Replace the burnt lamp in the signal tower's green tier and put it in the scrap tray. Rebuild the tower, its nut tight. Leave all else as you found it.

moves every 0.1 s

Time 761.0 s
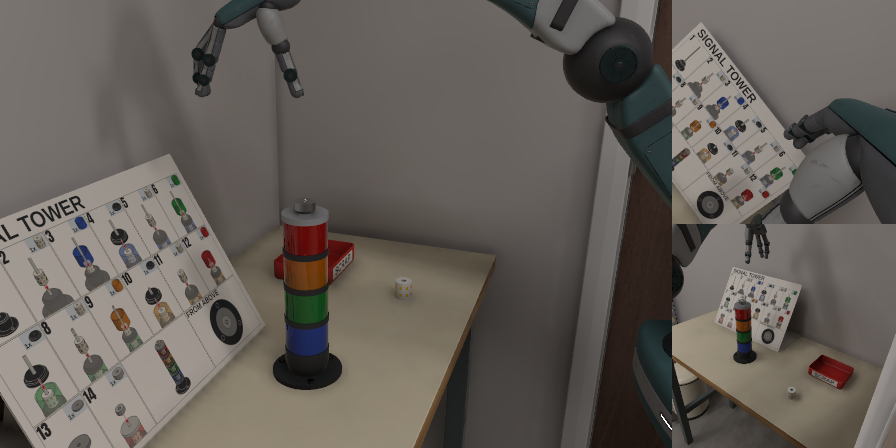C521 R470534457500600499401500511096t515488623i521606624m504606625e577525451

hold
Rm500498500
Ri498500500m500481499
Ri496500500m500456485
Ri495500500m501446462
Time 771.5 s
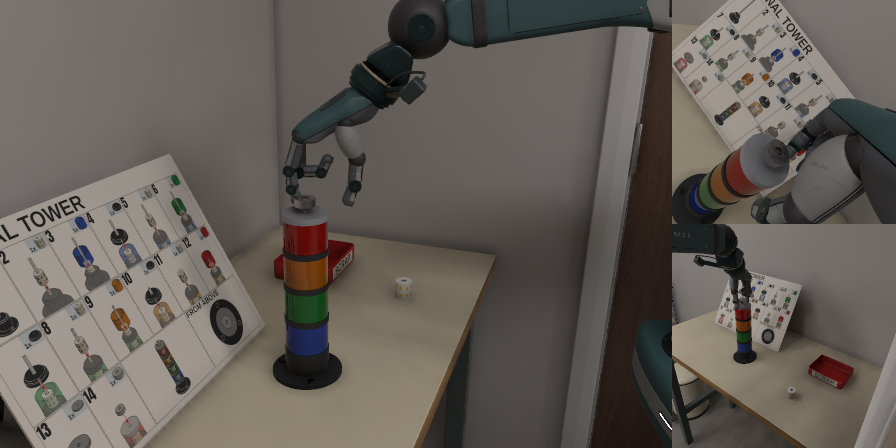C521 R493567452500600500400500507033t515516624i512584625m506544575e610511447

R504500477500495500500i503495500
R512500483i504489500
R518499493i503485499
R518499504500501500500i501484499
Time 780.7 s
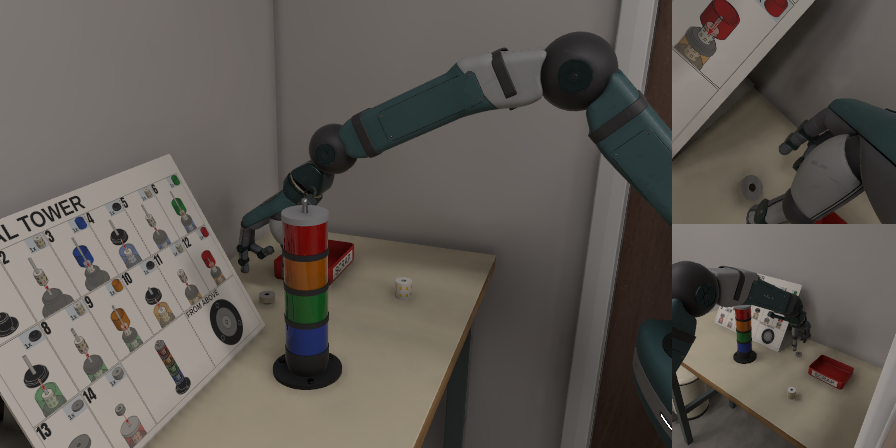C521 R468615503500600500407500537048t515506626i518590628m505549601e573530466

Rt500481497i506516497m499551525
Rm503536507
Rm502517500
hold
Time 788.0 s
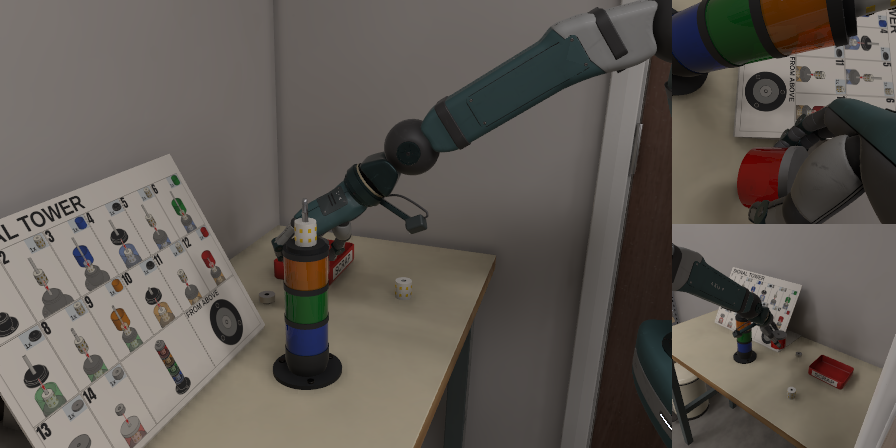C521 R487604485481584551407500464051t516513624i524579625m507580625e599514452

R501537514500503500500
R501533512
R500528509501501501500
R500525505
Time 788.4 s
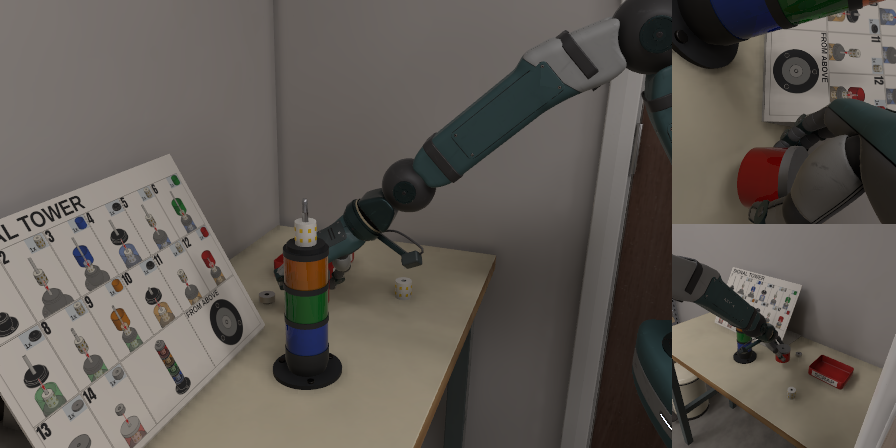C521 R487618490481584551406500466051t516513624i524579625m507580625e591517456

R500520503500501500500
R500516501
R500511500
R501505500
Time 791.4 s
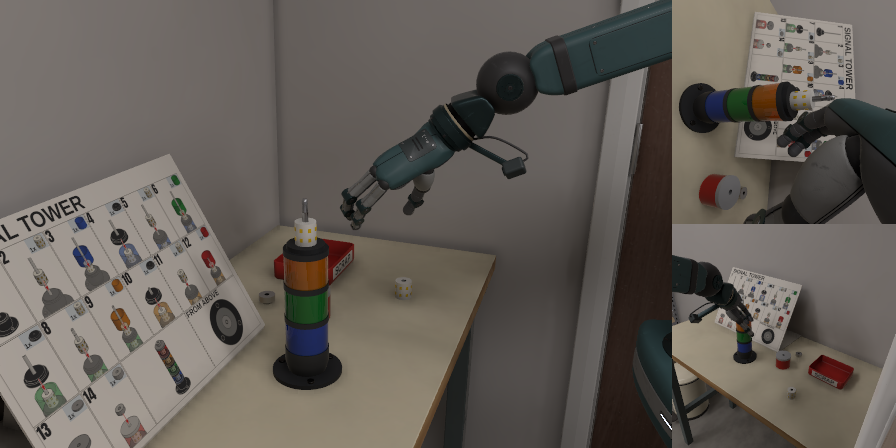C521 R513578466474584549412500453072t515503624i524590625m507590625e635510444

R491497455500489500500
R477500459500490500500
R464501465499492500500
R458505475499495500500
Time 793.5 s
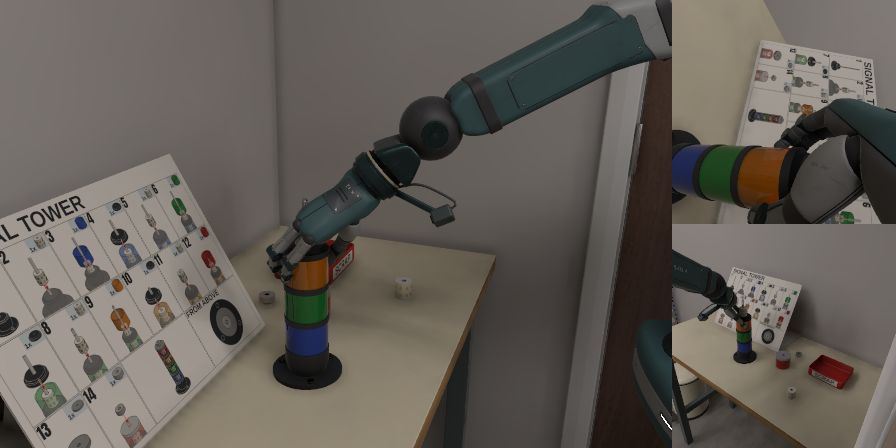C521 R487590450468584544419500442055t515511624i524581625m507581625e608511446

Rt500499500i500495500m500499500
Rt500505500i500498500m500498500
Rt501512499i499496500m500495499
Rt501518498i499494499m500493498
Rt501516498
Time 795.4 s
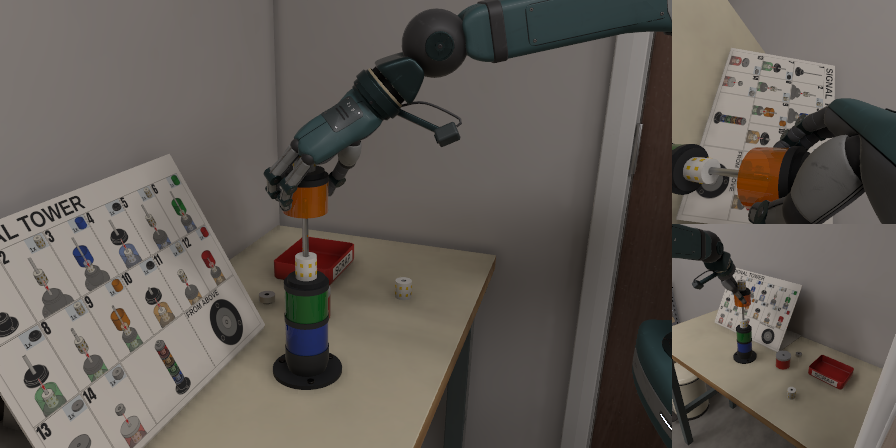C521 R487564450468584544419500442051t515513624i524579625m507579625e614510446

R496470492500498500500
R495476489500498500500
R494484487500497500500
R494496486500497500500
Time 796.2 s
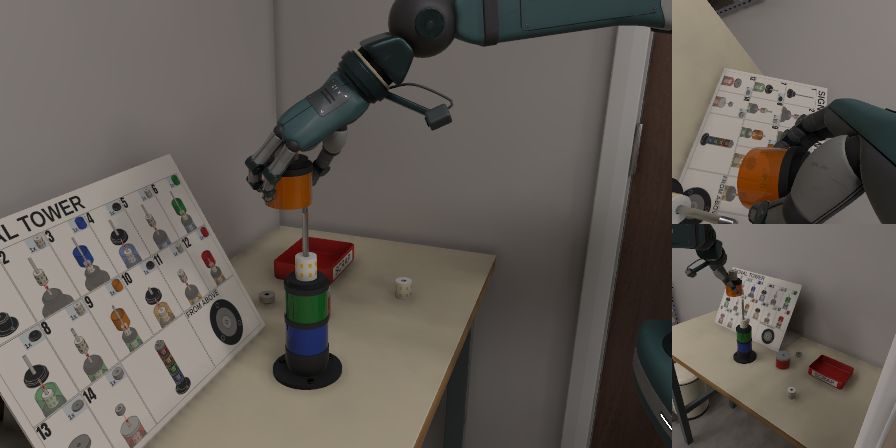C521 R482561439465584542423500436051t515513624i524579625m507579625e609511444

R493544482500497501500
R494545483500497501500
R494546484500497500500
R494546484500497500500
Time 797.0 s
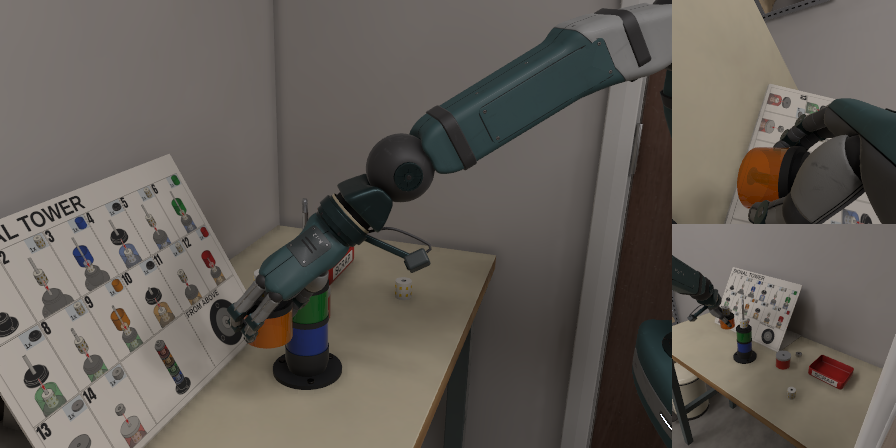C521 R477600426462584539429500430051t515513624i524579625m507579625e594516441

R496539488500498500500t500517498
R497534490
R498530492500499501500
R498526494500499501500
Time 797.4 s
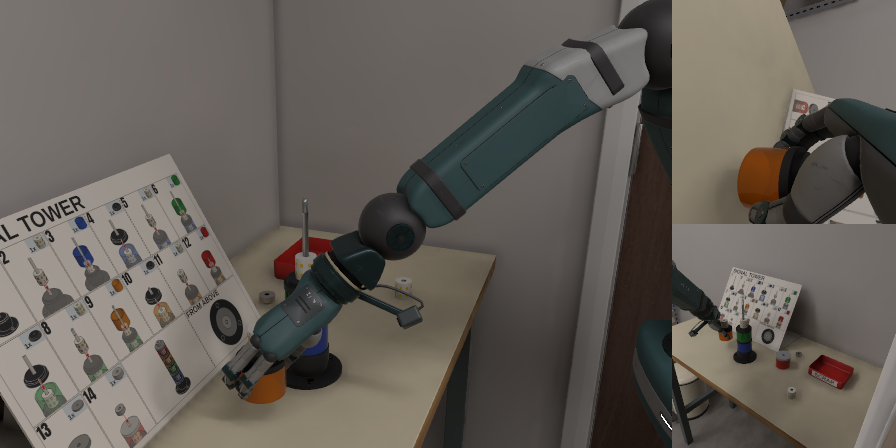C521 R475615422461584538431500428051t515513624i524579625m507579625e585520438

R499522496
R500517498
R501514499
R500508500500500500500
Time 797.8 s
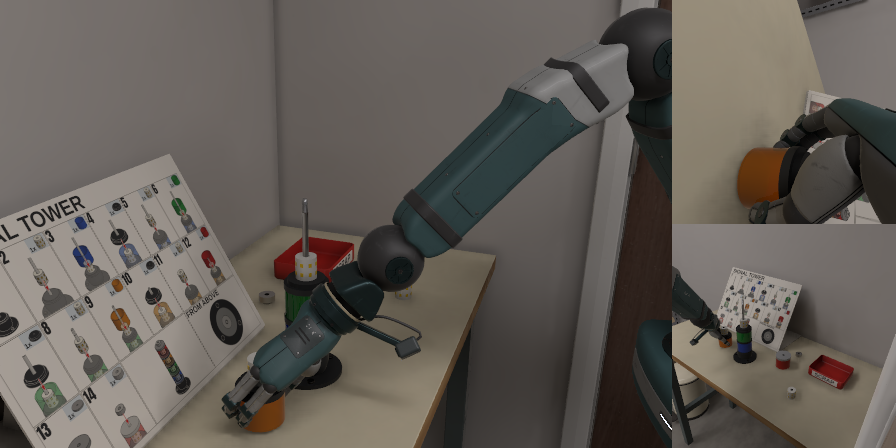C521 R474623421460584538431500428051t515513624i524579625m507579625e581523437

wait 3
Rt500509499i500496499m500496499
Rt501500500i500500501m500499500
Rt500498500i500502500m500502500
Rt500496500i500504500m500504500
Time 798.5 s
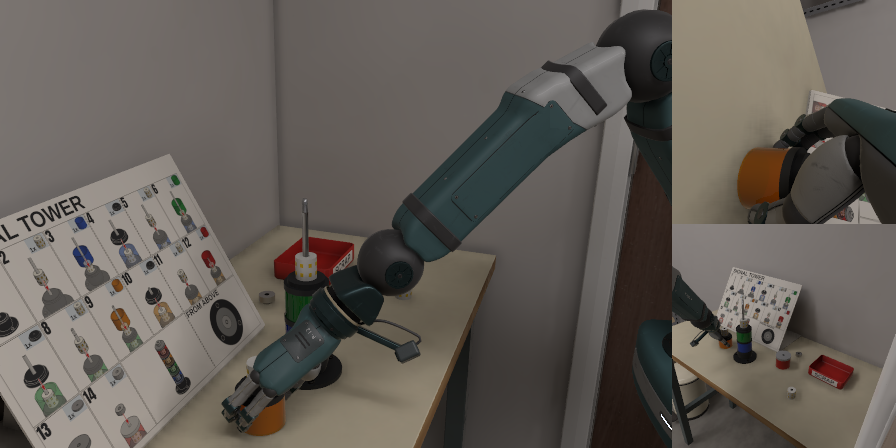C521 R474624421460584538431500428055t515511624i524580626m507580625e581523437

Rt500491500i500511500m500511500
Rm500509500
Rt500495500i500505500
Rt500499500
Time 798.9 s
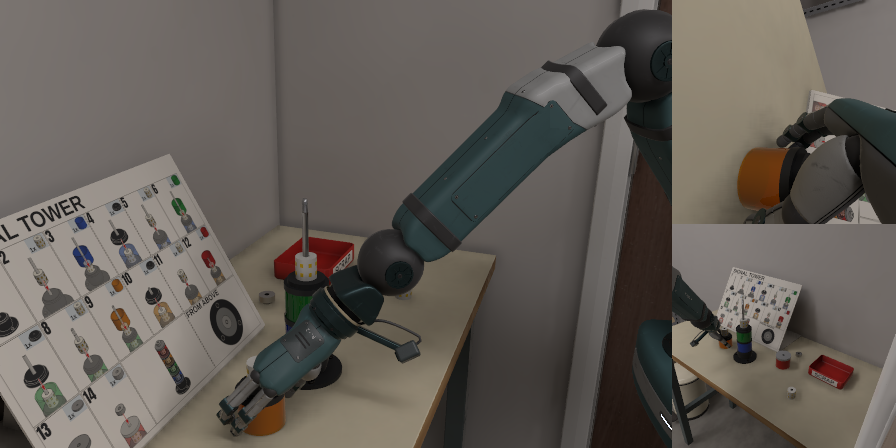C521 R474624421460584538431500428073t515503624i524590626m507590625e581523437

R502496498
R506489495500499500500t500501500
R510479492500498500500
R513471490500497500500
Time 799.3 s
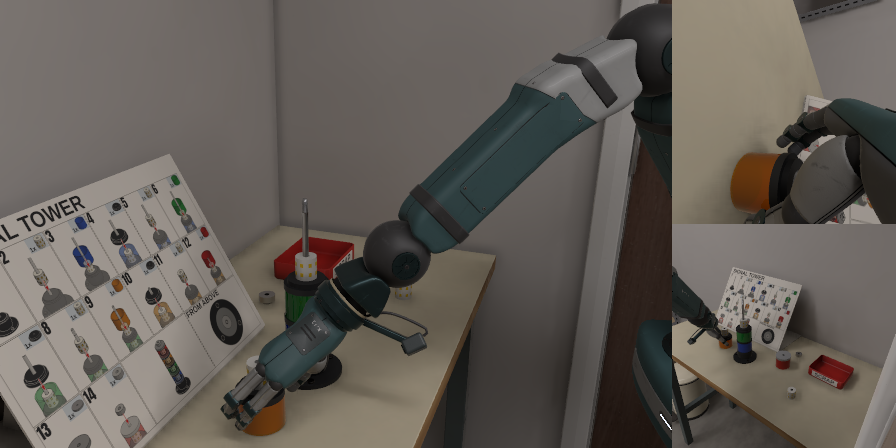C521 R477619419460584537432500427072t515503624i524590626m507591625e584521437

R514464493
R514459502
R513456513500502499500
R512457524500504499500
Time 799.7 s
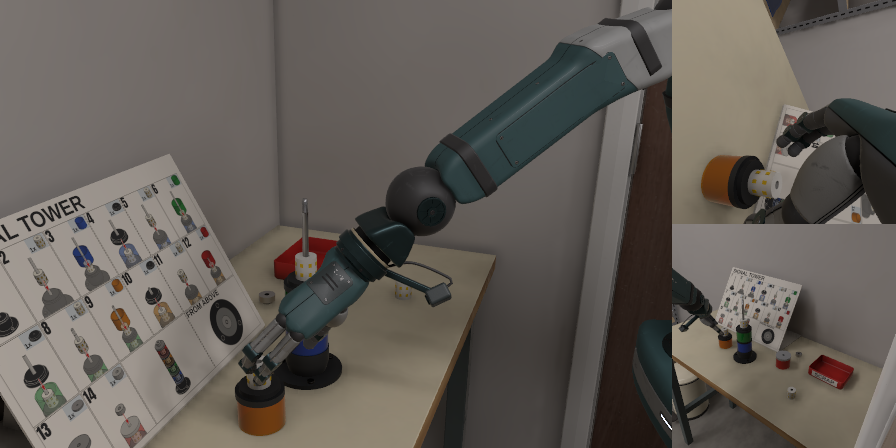C521 R482605419459584537433500426072t515503624i524590626m507591625e597515440

R513463533500506500500
R516474541500508500500
R515487545500509500500
R510501543500509500500
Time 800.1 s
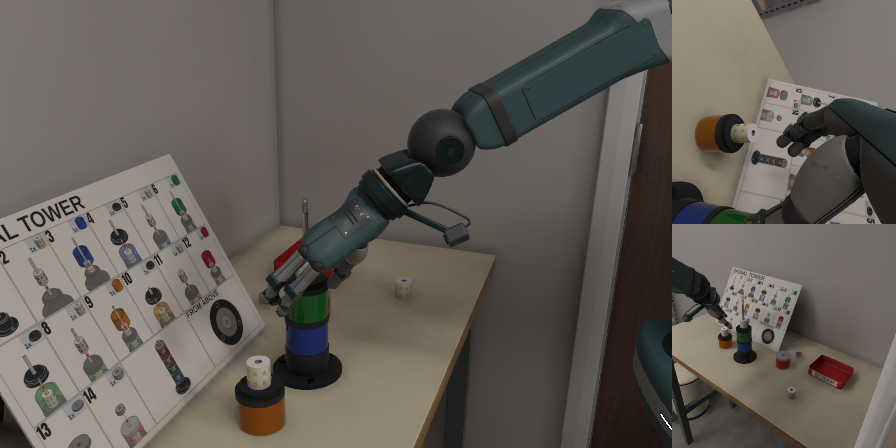C521 R489591435463584541425500434072t515503624i524590626m507591625e609511444

R503512537500508499500
R496520529500506499500
R493522522501504500500
R493521516501503500500
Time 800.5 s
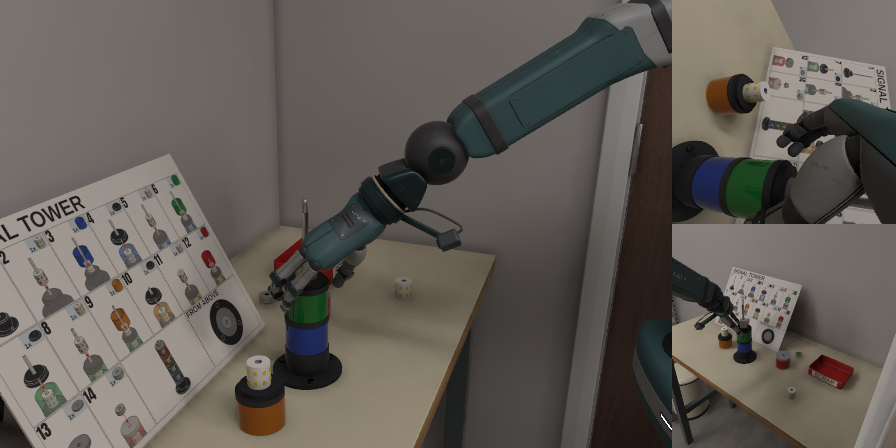C521 R489598447468584544420500441072t515503624i524590626m507591625e606512445

R495514510
R497507505
hold
hold
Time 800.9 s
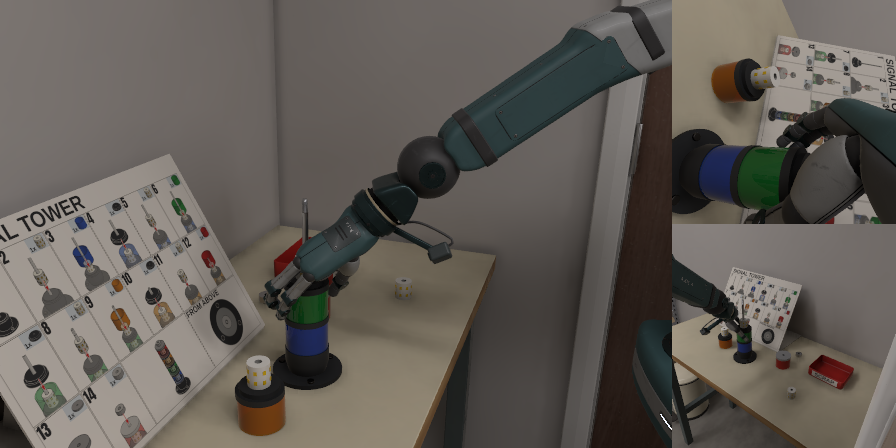C521 R487602450468584544419500442072t515503624i524590626m507591625e602513446

hold
Rt500505500i500497500m500495500
hold
Rt500505500i500497500m500495500
Rt500504500i500497500m500495500
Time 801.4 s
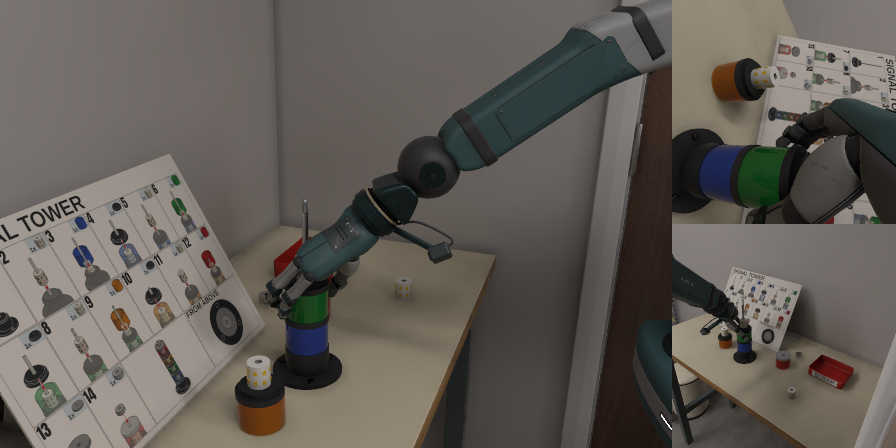C521 R487602450468584544419500442064t515508624i524587626m507586625e602513446

Rt500504500i500497500m500495500
Rt500504500i500497500m500495500
Rt500504500i500497500m500495500
Rt500499500i500496500m500499500
Ri500496500
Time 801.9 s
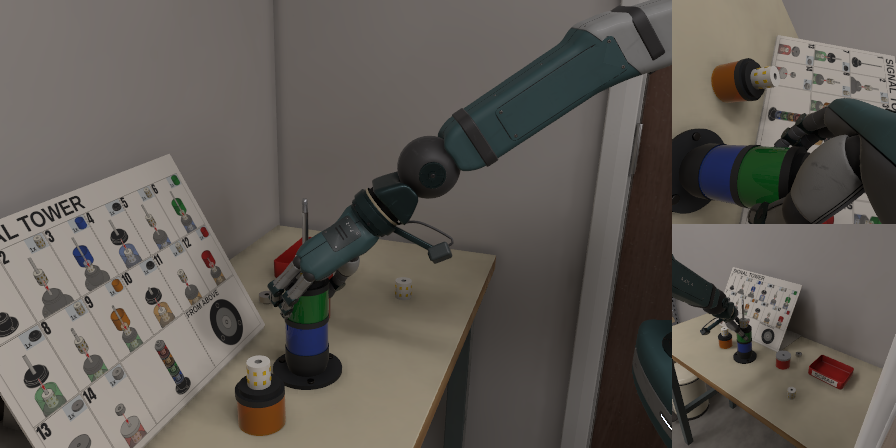C521 R487602450468584544419500442055t515511624i524582626m507581626e602513446

Ri500496500
Ri500495500
Rt500504500i500498500m500498500
Rt501511499i499496499m500495499
Rt501517498i499494499m499492498
Ri499493499
R500496500t501517498i499490499m500491498
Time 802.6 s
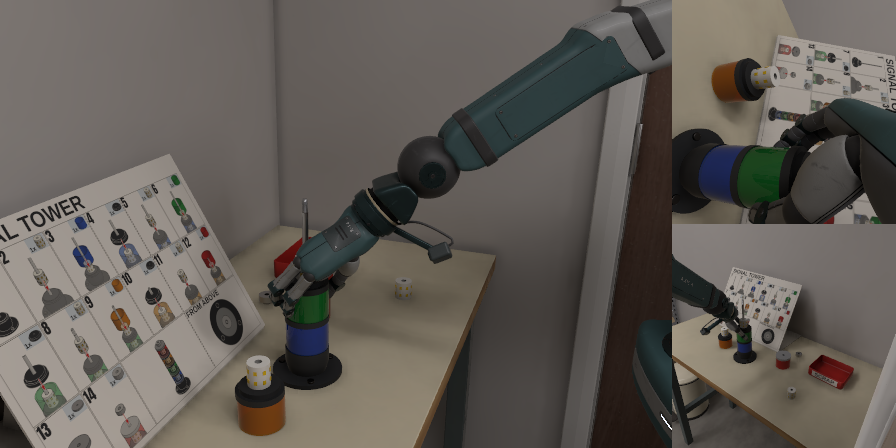C521 R487602450469584544419500442052t515512624i524580625m506579625e602513446

R500489500
R501481500
R501475500t500517498i499491499
R500471500
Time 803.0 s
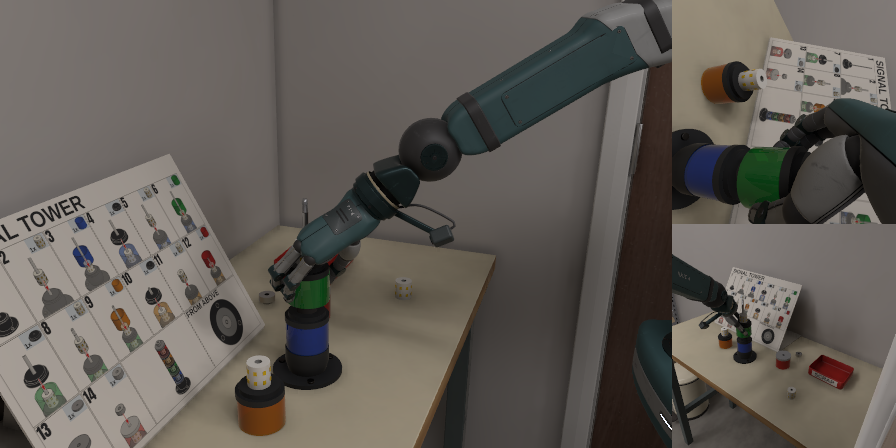C521 R487595450468584544419500442051t515512624i524579626m507579625e606512446

R500470500
R500471500
R500471501
R500471501
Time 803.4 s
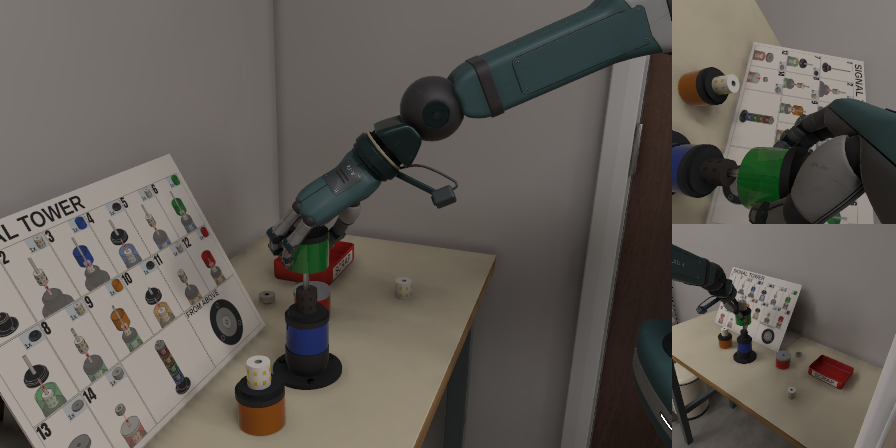C521 R487583450468584544419500442051t515512624i524579626m507579625e610511446

R500471500
R500470500
R500471500
R500471501
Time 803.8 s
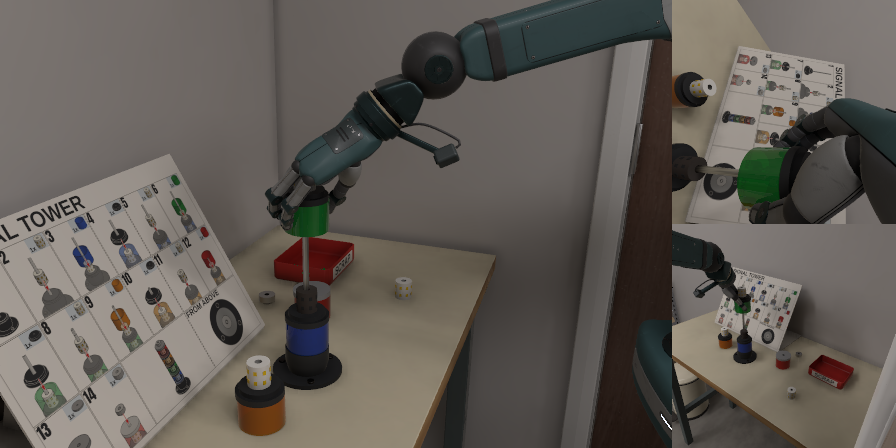C521 R487570450468584544419500442051t515512624i524579626m507579625e613510446

R500470501
R502472503500501500500
R505478506
R509486510500502500500
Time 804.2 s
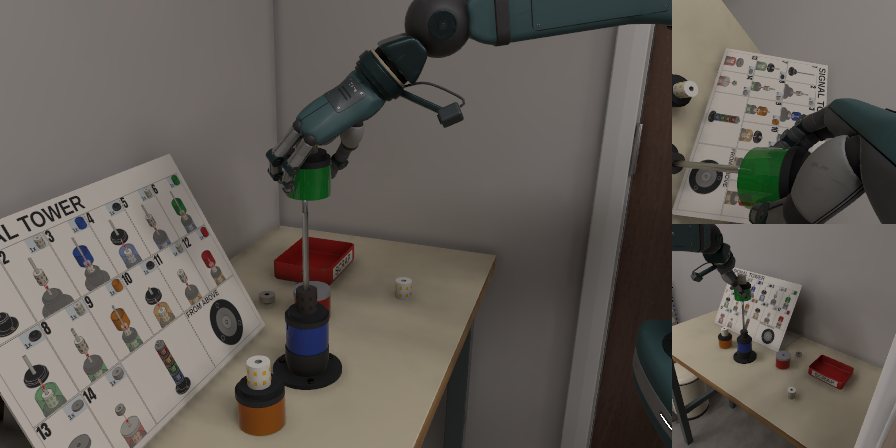C521 R488560451469584545418500442051t515512624i524579626m507579625e615510446

R514494514500503500500
R519498519500504500500
R523499523500506500500
R524502524500506500500
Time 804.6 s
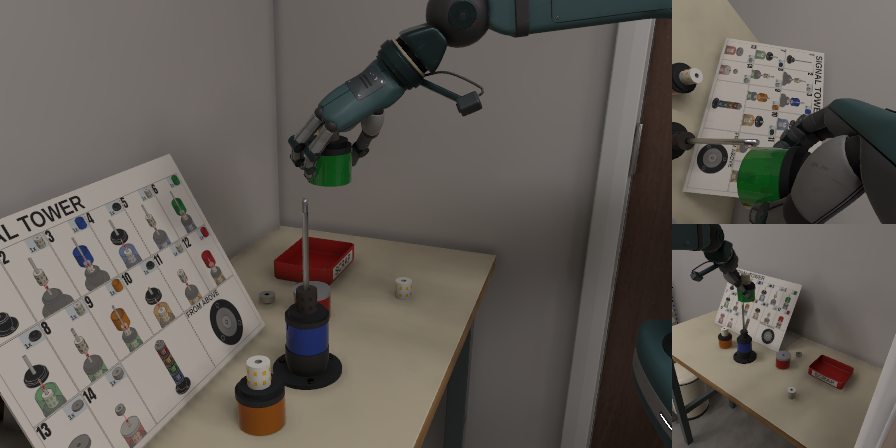C521 R496558458471584546415500447051t515512624i524579626m507579625e622510446

R521507521500505500500
R517516518500504500500
R515528517500504500500
R513539515500504499500
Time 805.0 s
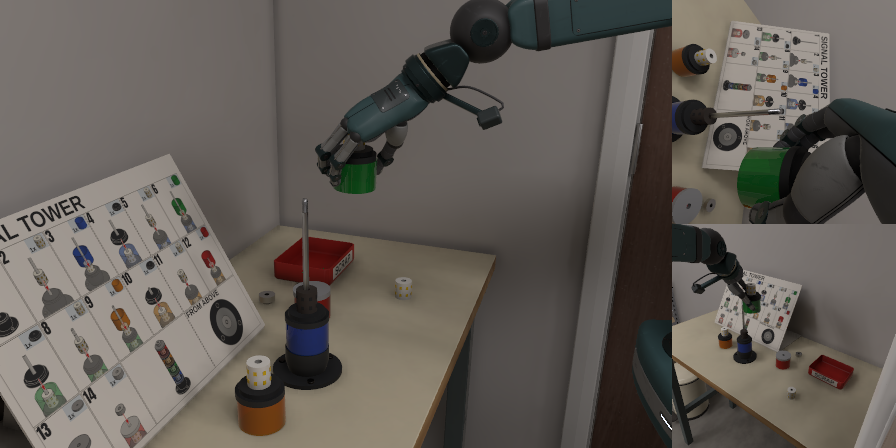C521 R504564466474584548412499453051t515512624i524579626m507579625e629510445

R511545512500503499500
R508549509500502500500
R506550507
R505550505500501500500
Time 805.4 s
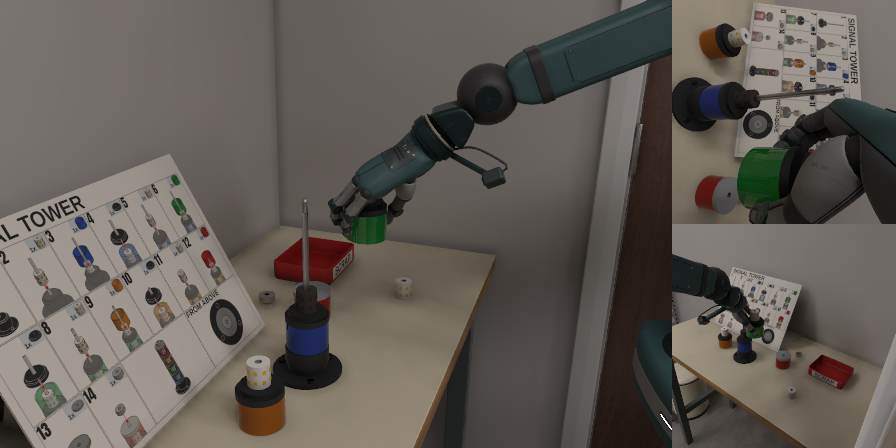C521 R508585470476584549410500456051t515512624i524579626m507579625e627510445

R504550504500501500500
R504548504500501500500
R504545504500501500500
R503540503
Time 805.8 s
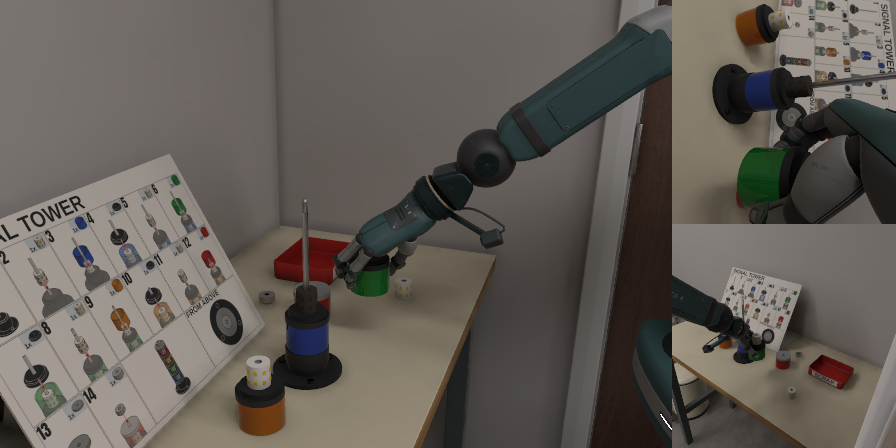C521 R509605472477584549409500458051t515512624i524579626m507579625e618510447

R503536502
R502530501
R501526501500500500500
R501521501
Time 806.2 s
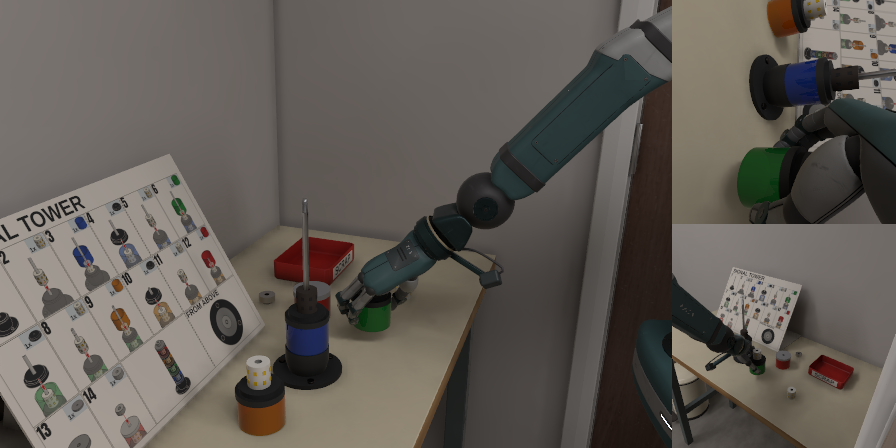C521 R510617472477584550409500458051t515512624i524579626m507579625e609511449

R501517500
R500511500
R500505500
R500501500
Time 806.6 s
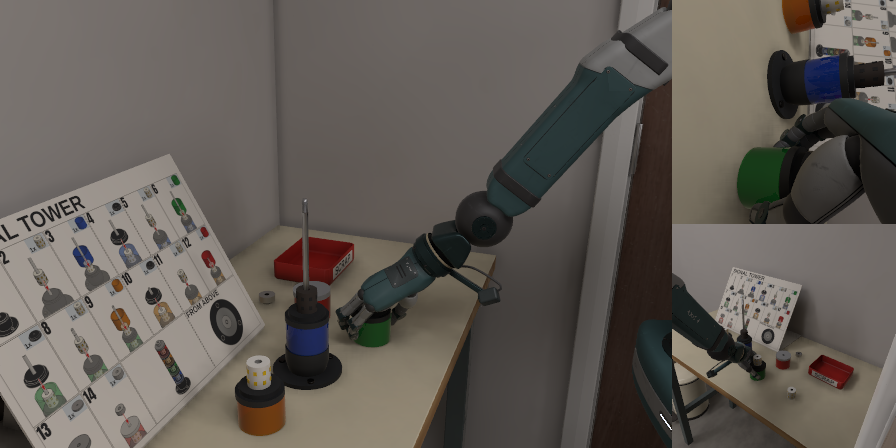C521 R510624472477584550409500458051t515512624i524579626m507579625e605512450

hold
hold
Rt501509499i500496499m500496499
Rt501500500i500500501m500499500
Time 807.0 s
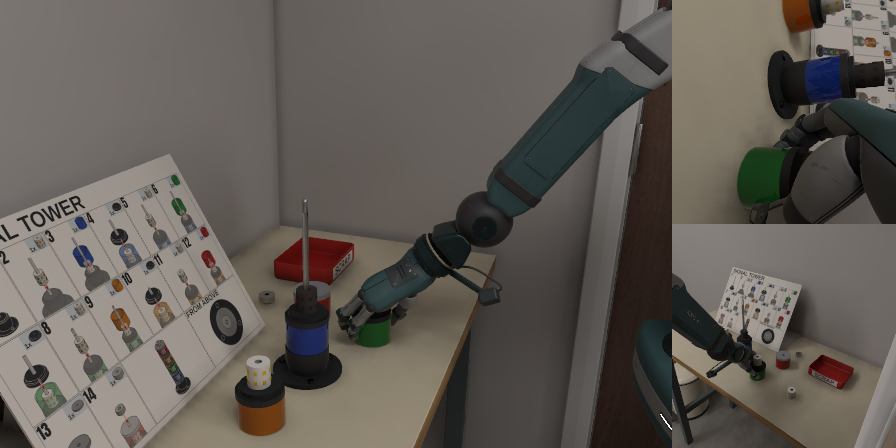C521 R510624472477584550409500458052t515512624i524579625m507579625e605512450

Rt500498500i500502500m500502500
Rt500496500i500504500m500504500
Rt500491500i500511499m500511500
hold
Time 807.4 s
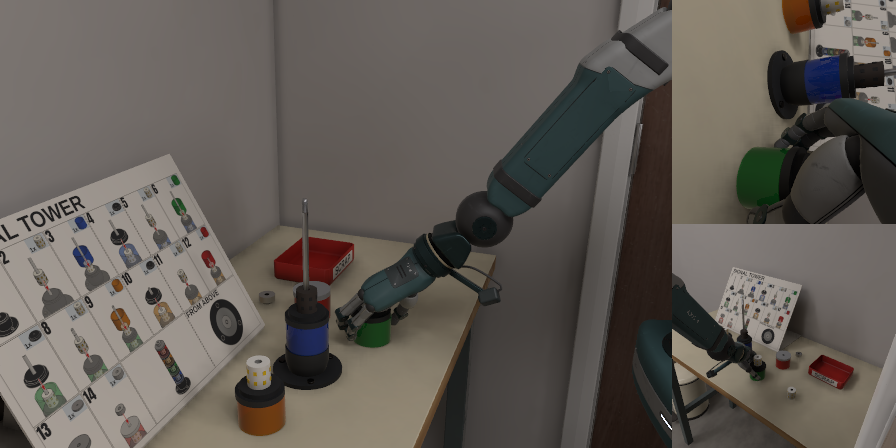C521 R510624472477584550409500458063t515507624i524585626m507584625e605512450

Rt500496500i500506500m500506500
hold
R501497498
R502491495500499500500
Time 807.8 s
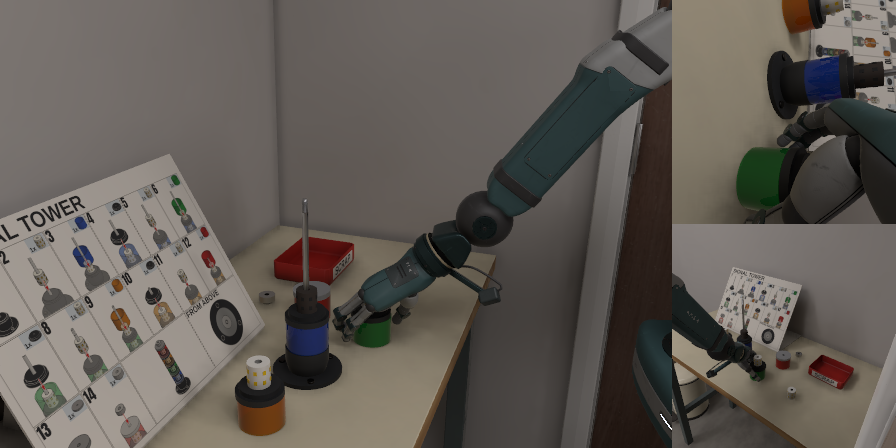C521 R510624472477584550409500458073t515503624i524591626m507590625e605512450

R505484491500498500500
R507478487500497500500
R507476485500497500500
R506478486500497500500
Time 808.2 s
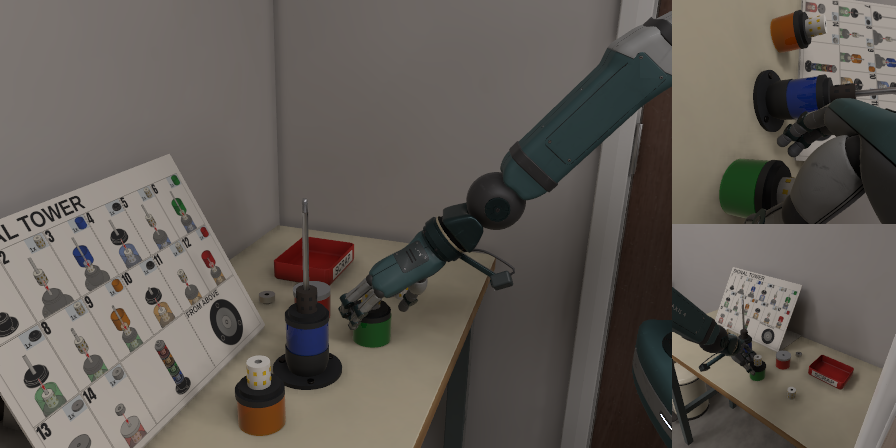C521 R513615467475584549411500455073t515503624i524591626m507590625e615510447

R504484490
R502492495
R500498499500500499500
hold
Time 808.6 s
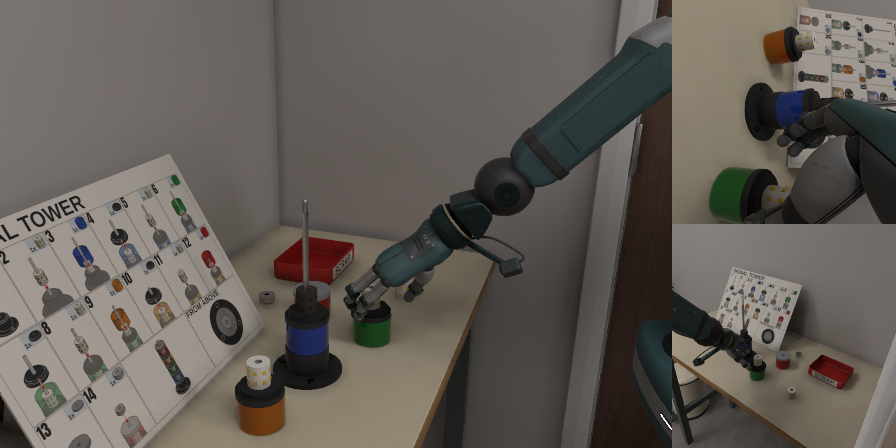C521 R514611465474584548412500453073t515503624i524591626m507590625e620510446

R500500500500500500500
Ri499500500m500499500
Rt500497500i497504500m499487497
Rt500491500i494510500m498466482
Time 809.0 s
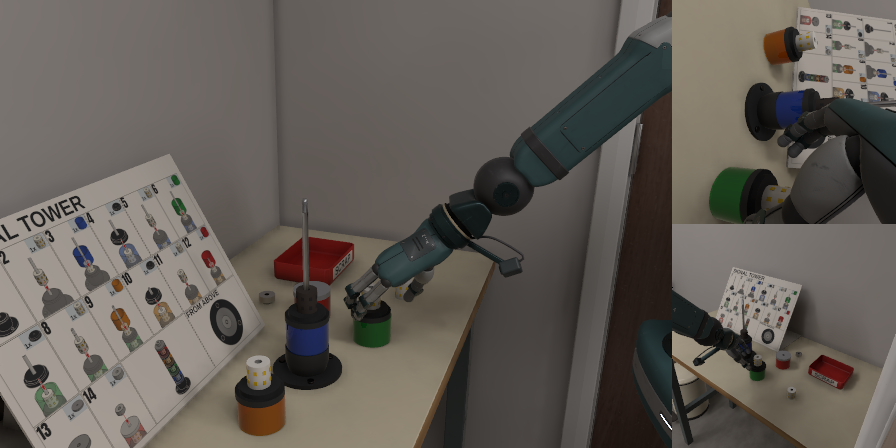C521 R514611465474584548412500453072t515502624i523592626m506586625e620510446

Rt500487499i493512498m499460463
Rt500489499i494509498m501471455
hold
Rm501497487
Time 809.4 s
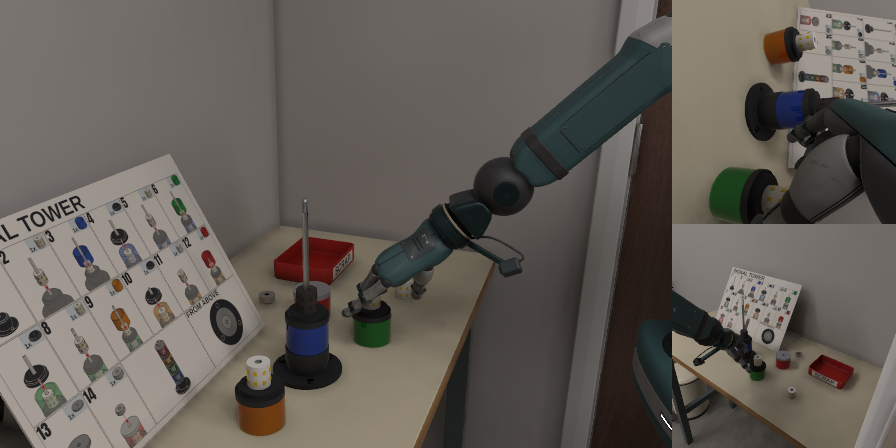C521 R514611465474584548412500453072t515488623i515606624m506545578e620510446

Rm500499496
hold
R500499497500499500500t500516501i500489501
R499496492500498500500
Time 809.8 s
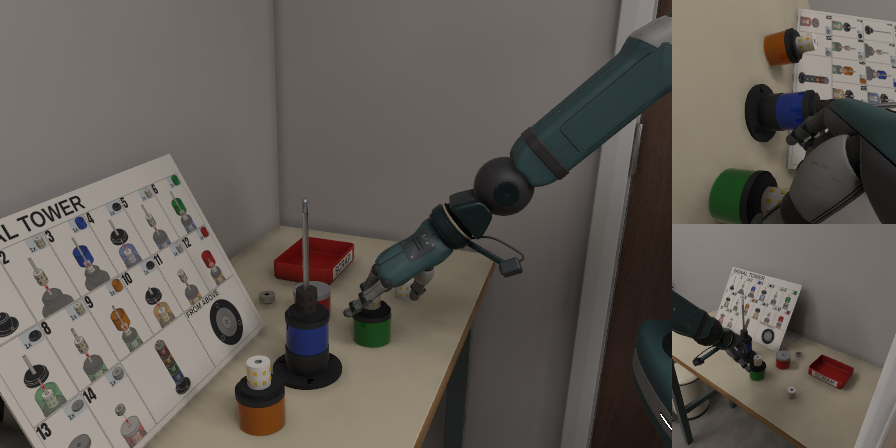C521 R514611464474584548412500452059t515497625i515598625m506544574e620510446

R498491485501496500500t500513501i500486501
R496487477501493501500t500511500i500487500
R492483470501491501500t500513500i500487500
R488479467501490501500t500511500i500488500
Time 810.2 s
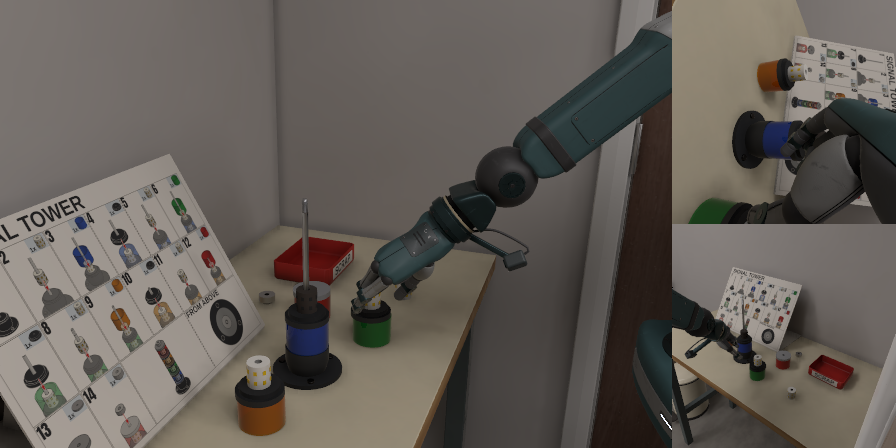C521 R511604454468583546418500443035t515513625i515582625m506544574e623510446

R484478470501491501500t500503500i500496500
R480479475501493501500t500501500i500496500
R475482483501495501500t500502500
R470485491501497501500i500494500
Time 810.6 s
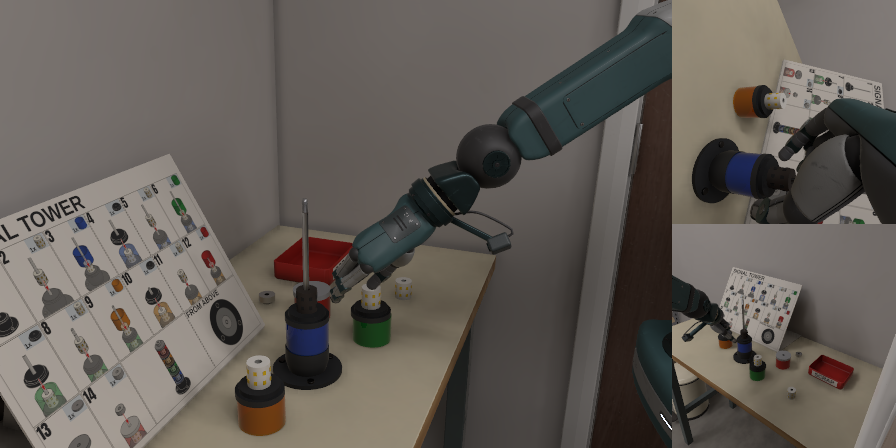C521 R502596445463581545423500436029t515516625i515577625m506543574e620510445

R470491497i500499500
R473499502501500501500
R478507506
R482514509500502501500
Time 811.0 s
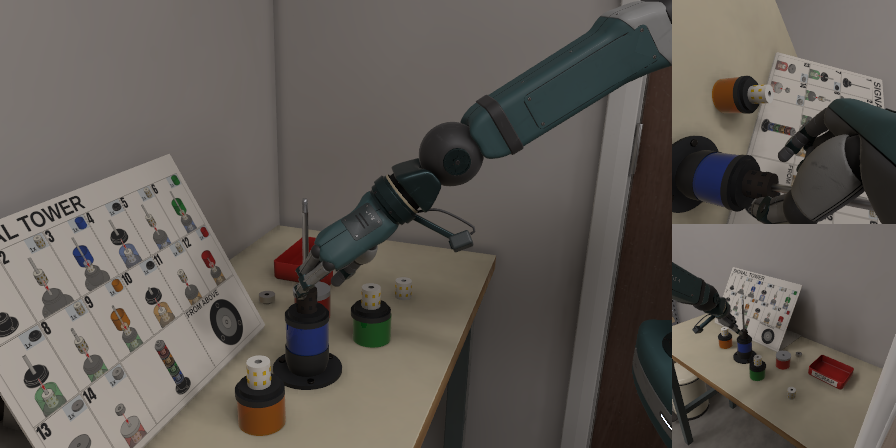C521 R491597447463581546423501436028t515517625i515576625m506543574e610511445

R487516509500502501500
R492515508500502501500
R496510506
R498505503
